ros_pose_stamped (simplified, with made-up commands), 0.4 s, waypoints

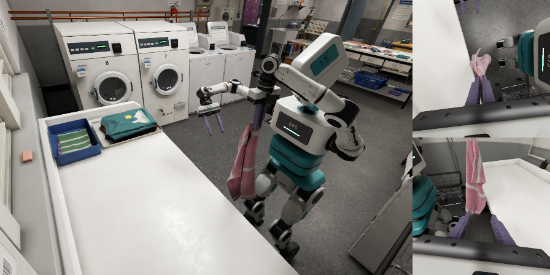R 411 -279 1068, 12 81 -57, 96 -24 -14, 59. L 412 -2 1264, 0 0 -100, -100 4 0, 7. Base. Camera 1037 528 1731, -47 -68 -57, -84 53 6
right_pose: {position: {x: 0.4108, y: -0.2793, z: 1.0677}, orientation: {x: -0.718, y: -0.520, z: -0.323, w: 0.333}}
right_gripper: {position: 0.0591}
left_pose: {position: {x: 0.4124, y: -0.0020, z: 1.2640}, orientation: {x: 0.694, y: -0.720, z: -0.001, w: 0.001}}
left_gripper: {position: 0.0070}
base: {forward: 0.0000, left: 0.0000, turn_left: 0.000}

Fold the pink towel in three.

right_pose: {position: {x: 0.4112, y: -0.2786, z: 1.0677}, orientation: {x: -0.718, y: -0.520, z: -0.323, w: 0.333}}
right_gripper: {position: 0.0581}
left_pose: {position: {x: 0.4132, y: -0.0015, z: 1.2640}, orientation: {x: 0.699, y: -0.715, z: -0.001, w: 0.002}}
left_gripper: {position: 0.0073}
base: {forward: 0.0006, left: -0.0001, turn_left: 0.000}
